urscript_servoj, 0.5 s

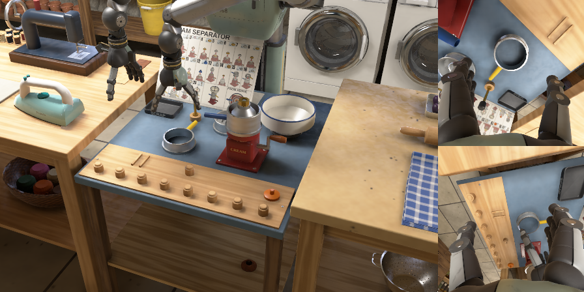R joints 128 41 -130 108 -68 22 -23, 516 -261 236, 0 0 -100, -100 8 0, 126, tips 0 -74 145, 23 72 147, 0 72 147, -23 72 147. L joints 112 -10 -116 91 -60 22 -45, 448 -108 159, -1 1 -100, 55 -84 -2, 126, tips 0 76 145, 23 -74 147, 0 -74 147, -23 -74 147. Torso joints 683. Base. Camera 1735 573 1010, -76 -31 -58, -37 93 -1
servoj([2.2386, 0.7074, -2.2774, 1.8927, -1.1937, 0.3888, -0.4050]) # right
rq_move(0) # right
set_thumb([0.000, -0.074, 0.145]) # right
set_index([0.023, 0.072, 0.147]) # right
set_middle([0.000, 0.072, 0.147]) # right
set_ring([-0.023, 0.072, 0.147]) # right
servoj([1.9614, -0.1679, -2.0228, 1.5899, -1.0506, 0.3870, -0.7921]) # left
rq_move(0) # left
set_thumb([0.000, 0.076, 0.145]) # left
set_index([0.023, -0.074, 0.147]) # left
set_middle([0.000, -0.074, 0.147]) # left
set_ring([-0.023, -0.074, 0.147]) # left
set_torso([0.683])
set_base([0.000, 0.000, 0.0000])

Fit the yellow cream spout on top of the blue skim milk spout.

servoj([2.2390, 0.7082, -2.2773, 1.8940, -1.1936, 0.3884, -0.4045]) # right
set_index([0.023, 0.071, 0.147]) # right
servoj([1.7965, -0.2148, -2.1328, 1.5187, -0.9757, 0.2569, -0.8136]) # left
set_base([0.000, 0.000, -0.0001])
